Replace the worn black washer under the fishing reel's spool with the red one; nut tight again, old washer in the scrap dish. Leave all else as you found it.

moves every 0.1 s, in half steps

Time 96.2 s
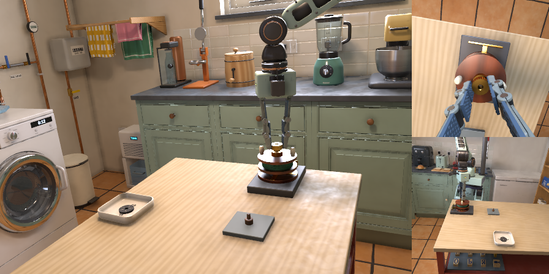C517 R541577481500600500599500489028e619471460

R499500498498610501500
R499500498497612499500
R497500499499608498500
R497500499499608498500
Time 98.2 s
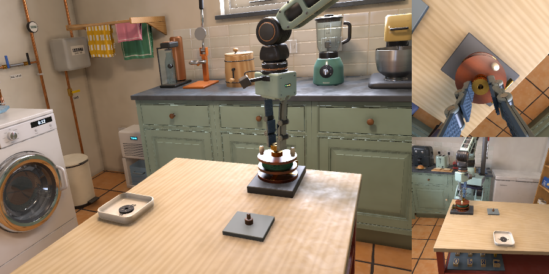C517 R541577480499600500460500592028e605470432

R500502500499610498500
R500502500499608498500
R502502499499606498500
R502502499499594498500
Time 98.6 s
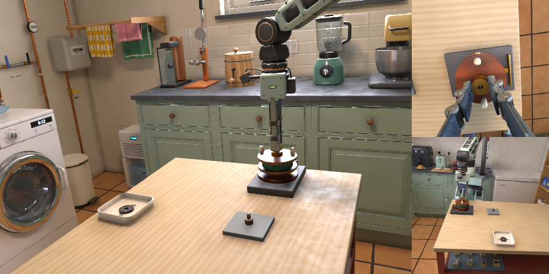C517 R541577481500600500539500592028e602472427

R502502499499576498500
R502502499500544500500
hold
hold
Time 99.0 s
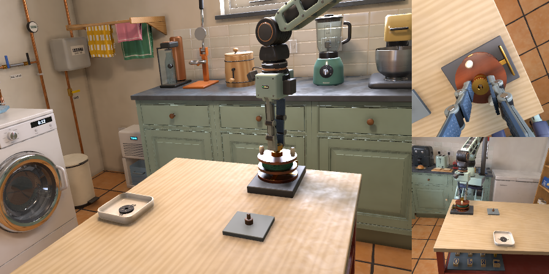C517 R541577481500600501562500578028e600473424

hold
R502502499499476498510
R502502499499450498500
R500502500500420500500
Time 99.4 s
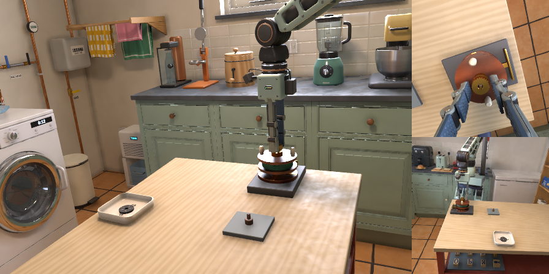C517 R542577480501600500541500591038e601473425

R498498501501400502500
R499498503501390502500
R500500500500390500500
R500500500500390500500
